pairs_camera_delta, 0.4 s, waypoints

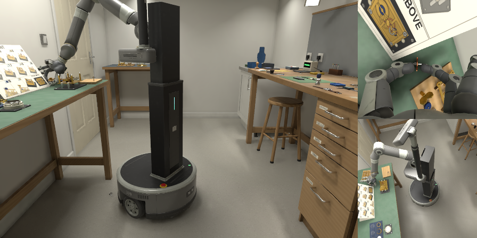R -897 -249 1576, -60 79 13, -72 -60 34, 13, tips 0 -19 158, 30 125 157, 0 17 160, -30 124 157. Base. Camera 1130, 0 -96 -30

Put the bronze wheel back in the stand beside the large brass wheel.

position x=+0 y=+0 z=+0 grip=-11 thumb thumb_x=+0 thumb_y=+6 thumb_z=+0 index index_x=+0 index_y=+0 index_z=+0 middle middle_x=+0 middle_y=-5 middle_z=+0 ring ring_x=+0 ring_y=+0 ring_z=+0
